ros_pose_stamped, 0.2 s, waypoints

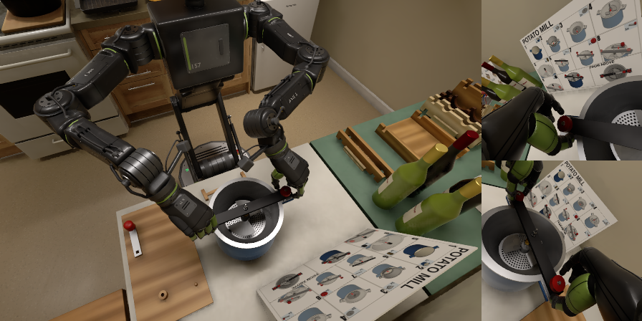R 613 -214 178, 1 1 -100, 82 57 1, 23, tips 15 20 124, 15 73 125, 6 43 74, -10 40 66, -21 39 60. L 618 31 180, 0 0 -100, -83 -56 0, 23, tips 15 -20 124, 15 -73 126, 7 -43 74, -10 -40 66, -21 -39 59. Base. Camera 849 -214 759, -53 24 -81, 41 91 0
right_pose: {position: {x: 0.6132, y: -0.2137, z: 0.1778}, orientation: {x: 0.461, y: 0.887, z: 0.005, w: 0.003}}
right_gripper: {position: 0.0228}
right_thumb: {thumb_x: 0.0145, thumb_y: 0.0202, thumb_z: 0.1242}
right_index: {index_x: 0.0150, index_y: 0.0726, index_z: 0.1251}
right_middle: {middle_x: 0.0062, middle_y: 0.0434, middle_z: 0.0739}
right_ring: {ring_x: -0.0099, ring_y: 0.0403, ring_z: 0.0660}
right_little: {little_x: -0.0214, little_y: 0.0387, little_z: 0.0601}
left_pose: {position: {x: 0.6177, y: 0.0308, z: 0.1796}, orientation: {x: 0.883, y: -0.469, z: 0.000, w: 0.001}}
left_gripper: {position: 0.0229}
left_thumb: {thumb_x: 0.0153, thumb_y: -0.0202, thumb_z: 0.1244}
left_index: {index_x: 0.0154, index_y: -0.0730, index_z: 0.1256}
left_middle: {middle_x: 0.0066, middle_y: -0.0432, middle_z: 0.0739}
left_ring: {ring_x: -0.0097, ring_y: -0.0405, ring_z: 0.0658}
left_little: {little_x: -0.0210, little_y: -0.0390, little_z: 0.0593}
base: {forward: 0.0000, left: 0.0000, turn_left: 0.000}

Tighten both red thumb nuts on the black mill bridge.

right_pose: {position: {x: 0.6135, y: -0.2133, z: 0.1779}, orientation: {x: 0.459, y: 0.888, z: 0.005, w: 0.002}}
right_gripper: {position: 0.0164}
right_thumb: {thumb_x: 0.0145, thumb_y: 0.0252, thumb_z: 0.1242}
right_index: {index_x: 0.0150, index_y: 0.0686, index_z: 0.1251}
right_middle: {middle_x: 0.0066, middle_y: 0.0431, middle_z: 0.0735}
right_ring: {ring_x: -0.0099, ring_y: 0.0403, ring_z: 0.0661}
right_little: {little_x: -0.0212, little_y: 0.0386, little_z: 0.0601}
left_pose: {position: {x: 0.6169, y: 0.0311, z: 0.1791}, orientation: {x: 0.885, y: -0.466, z: -0.003, w: 0.002}}
left_gripper: {position: 0.0160}
left_thumb: {thumb_x: 0.0153, thumb_y: -0.0252, thumb_z: 0.1244}
left_index: {index_x: 0.0154, index_y: -0.0680, index_z: 0.1256}
left_middle: {middle_x: 0.0065, middle_y: -0.0433, middle_z: 0.0741}
left_ring: {ring_x: -0.0098, ring_y: -0.0405, ring_z: 0.0655}
left_little: {little_x: -0.0208, little_y: -0.0393, little_z: 0.0594}
base: {forward: 0.0004, left: 0.0002, turn_left: 0.000}
